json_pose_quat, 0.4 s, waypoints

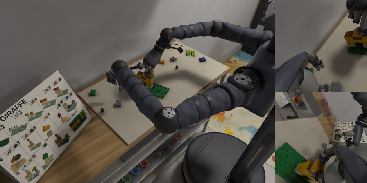R 534 217 128, 25 7 -97, -25 97 0, 26, tips 15 25 124, 23 66 125, 6 66 125, -10 42 56, -22 41 51. L 568 419 133, 0 0 -100, -91 42 0, 44, tips 15 -17 124, 24 -76 125, 7 -76 125, -10 -40 66, -21 -39 59. Camera -72 937 889, 50 -51 -70, -71 -70 0
{"right": {"position": [0.534, 0.217, 0.128], "rotation": [0.130, -0.122, 0.984, 0.018], "gripper": 0.026, "thumb": [0.015, 0.025, 0.124], "index": [0.023, 0.066, 0.125], "middle": [0.006, 0.066, 0.125], "ring": [-0.010, 0.042, 0.056], "little": [-0.022, 0.041, 0.051]}, "left": {"position": [0.568, 0.419, 0.133], "rotation": [0.000, 0.536, -0.844, 0.000], "gripper": 0.044, "thumb": [0.015, -0.017, 0.124], "index": [0.024, -0.076, 0.125], "middle": [0.007, -0.076, 0.125], "ring": [-0.010, -0.040, 0.066], "little": [-0.021, -0.039, 0.059]}}

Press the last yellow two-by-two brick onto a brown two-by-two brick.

{"right": {"position": [0.534, 0.217, 0.130], "rotation": [0.128, -0.123, 0.984, 0.015], "gripper": 0.031, "thumb": [0.015, 0.022, 0.124], "index": [0.023, 0.070, 0.126], "middle": [0.006, 0.070, 0.125], "ring": [-0.011, 0.042, 0.057], "little": [-0.021, 0.041, 0.051]}, "left": {"position": [0.569, 0.420, 0.132], "rotation": [0.001, 0.536, -0.844, -0.001], "gripper": 0.045}}
